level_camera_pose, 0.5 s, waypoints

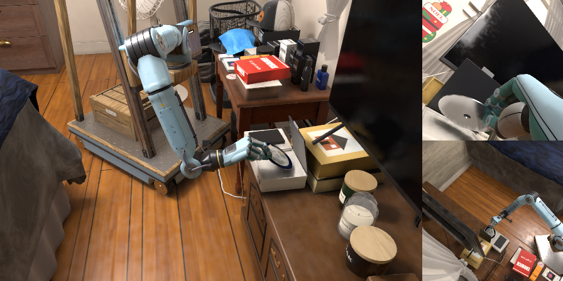R 173 662 820, 92 40 2, 40 -92 1, 0, tips 15 40 124, 24 52 125, 6 53 125, -10 42 56, -22 42 51. Camera 778, 0 59 80, 100 0 0
R543666455592540502540408501000t500500500i500500500m500500500r500500500l500500500

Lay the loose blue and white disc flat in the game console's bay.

R545672455592540501540408500000t502512496i497493497m500493496r500499501
